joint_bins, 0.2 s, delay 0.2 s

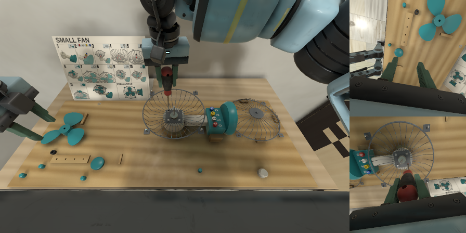R joints 133 6 -89 78 -78 95 65, 517 24 255, 0 1 -100, -12 99 1, 32. L joints 105 77 -56 130 100 -107 -37, 369 352 227, -1 0 -100, 100 -1 -1, 46. Torso joints 364. Base. Head 0 55. Camera 201 0 514, 58 0 -82, 0 -100 0

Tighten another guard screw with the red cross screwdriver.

134 128 118 128 136 120 212 0 127 128 128 128 128 128 128 106 129 128 128 128 128 128
